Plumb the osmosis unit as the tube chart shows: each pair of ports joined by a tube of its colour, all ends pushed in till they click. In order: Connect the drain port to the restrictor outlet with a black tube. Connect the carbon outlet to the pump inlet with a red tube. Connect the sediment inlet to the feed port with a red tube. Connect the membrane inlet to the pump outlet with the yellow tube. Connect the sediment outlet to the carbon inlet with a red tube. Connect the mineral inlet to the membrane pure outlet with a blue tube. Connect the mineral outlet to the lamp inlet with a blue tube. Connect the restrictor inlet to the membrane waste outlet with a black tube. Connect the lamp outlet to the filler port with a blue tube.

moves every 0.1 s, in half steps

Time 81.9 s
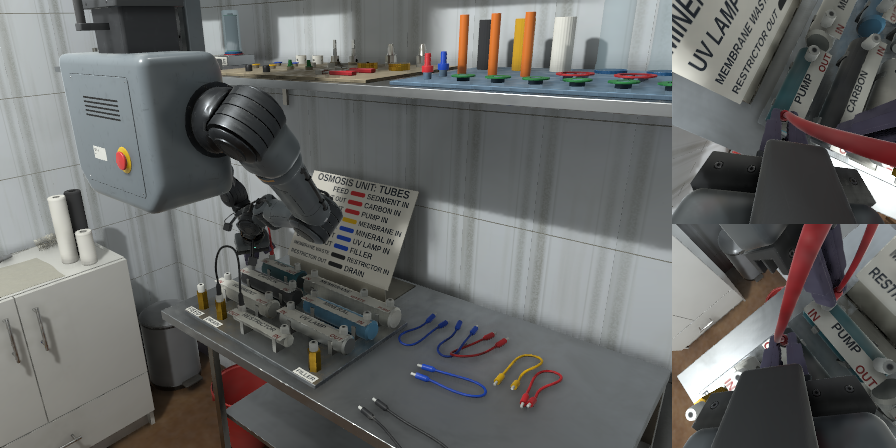C521 R426670627482582555595500532012e484600527 L440670646552582474455500411013e350592619

hold
hold
R500494500500500500518 L500498500500500498518
R500496500
hold
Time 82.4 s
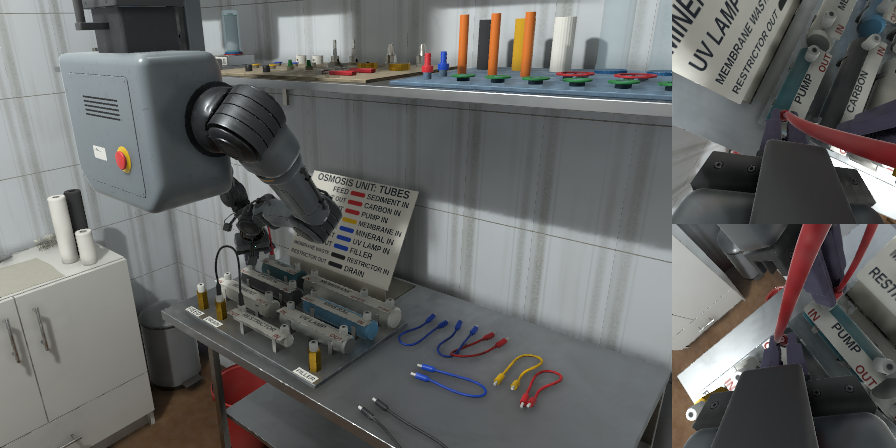C521 R426670627482582554595500532012e483600527 L439670646552581474455500410013e349592619

hold
L498502500
hold
R500502500
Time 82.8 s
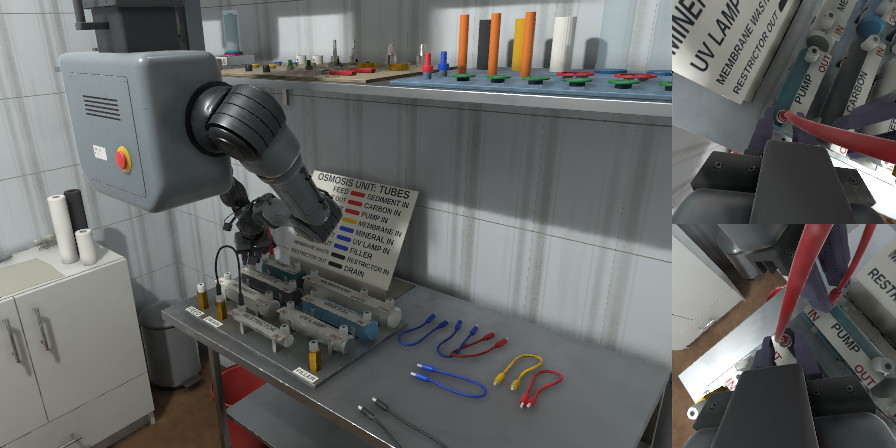C521 R426670627482582554595500532030e484600527 L440670646552581474455500411031e349592619

hold
hold
R501498498 L498498500
R503492495 L494494501
R503482489e517496496 L489482505
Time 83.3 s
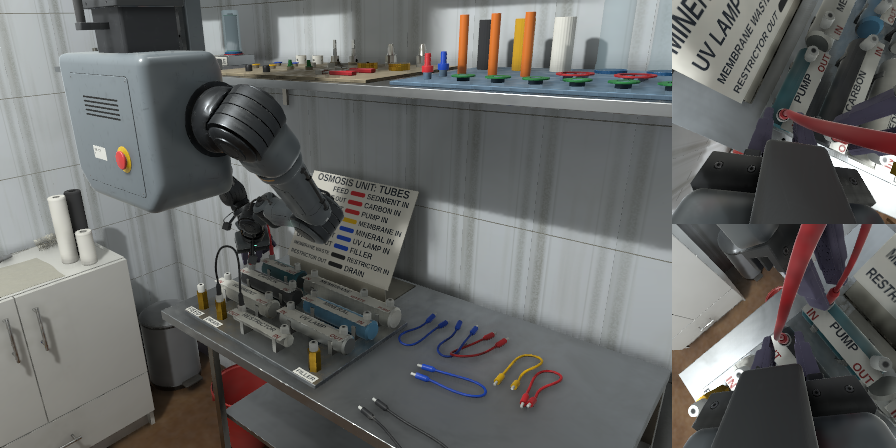C521 R427669627482582554595500532030e484600527 L439669646552581474455500411031e349592619

R505472480 L482472509
R513468476 L476466512500500502500
R516470471500496498497 L473464507500500502506
R534480461500488490500 L467458498503500505500
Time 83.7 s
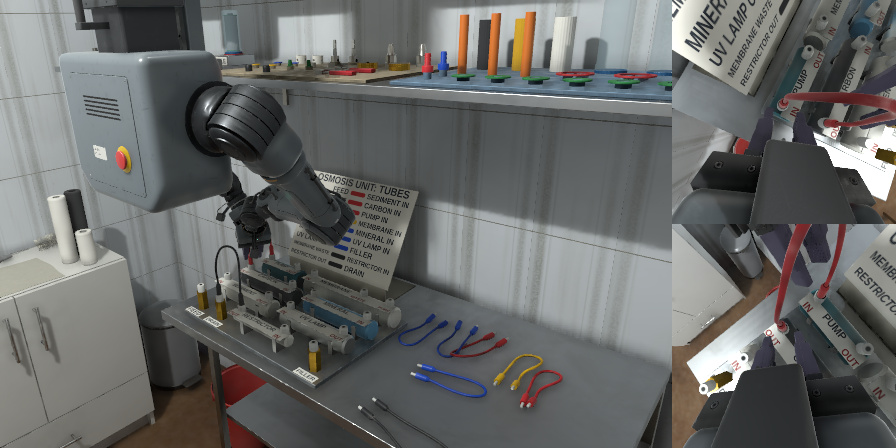C521 R430662621482582554594499534030e490600523 L433661648551582475456500410031e344588620

R557492449498478484500 L456454488508500508500
R581502437497468478500 L448446480511500512500
R595508425496460474500e585470460 L440440474512500516500
R600510422495458472500e586460456 L435438471515500517500
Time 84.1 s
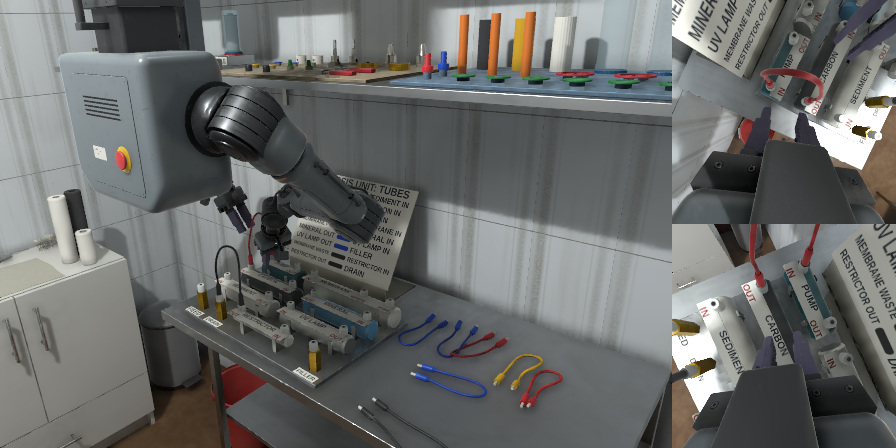C521 R448662606484586548581484556027e506596515 L421649643543589483456504410037e330580619

R603510419495456472500e581458451 L435438469512502516500
R601510417494456475500e575458446 L437436468509502510500
R602510419494456475500e569456444 L448438465505500505500
R602510421494454475500e562454441 L476450454502498500500
